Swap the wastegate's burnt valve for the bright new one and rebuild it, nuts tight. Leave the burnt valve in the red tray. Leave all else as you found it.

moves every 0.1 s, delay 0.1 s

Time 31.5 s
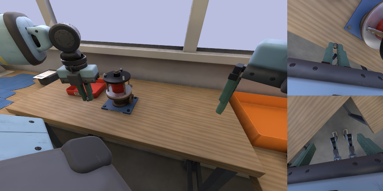C535 R549540284499600500569501428110e587504219 L445575339500600500600500492012e376519304

L497531500500526501500
L499522500500517500500
L500515500
L500509500
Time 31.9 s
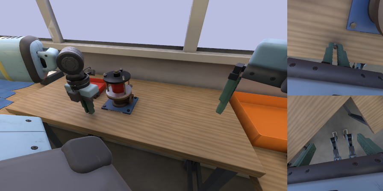C535 R549540284499600500569501428110e587504219 L444587339500600500592500461012e375521305

L500505500500500500510
L500502500
hold
hold
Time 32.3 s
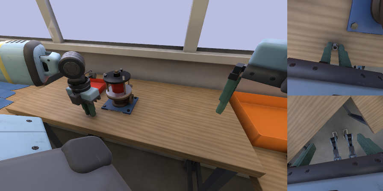C535 R549540284499600500569501428110e587504219 L444589339500600500592500461022e376521305

hold
hold
L500494500
L500486500500503500500
L500476500500523500500
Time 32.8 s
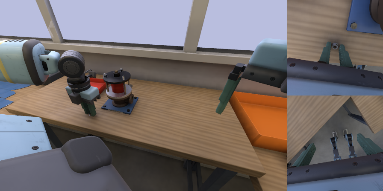C535 R549540284499600500569501428110e587504219 L444586339500600500591500459022e375520304

L501467500500545500500e498508501
L503461502499555500500
L504458504499556500500
L506458505500555500500
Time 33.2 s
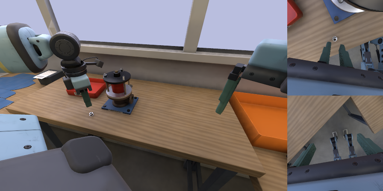C535 R549541284499600500569501428110e587504219 L445570340500600500538500408022e376524307

L508460506500553500503e512501518
L508468507500545501500e513499518
L507476507500535501500e514508521
L507480507500530500500e515514523
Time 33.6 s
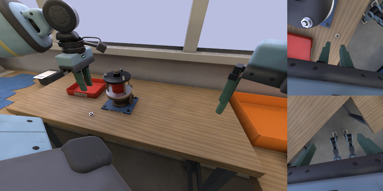C535 R549541284499600500569501428110e587504219 L448555343500600500471500404025e381527315

L507481507499528500500e513500515
L508481508500528500500e509478502
L510482508500528500500e508463493
L511482509501528500500e510465494
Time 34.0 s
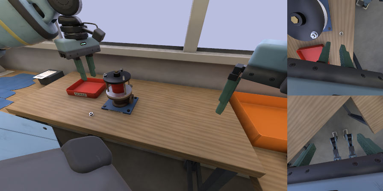C535 R549541284499600500569501428110e587504219 L451547346500600499434499425025e386520318

L512484511501530500500e513476500
L517490516500539500500e518482507
L521497521500549500500e521486511
L517508517500554499500
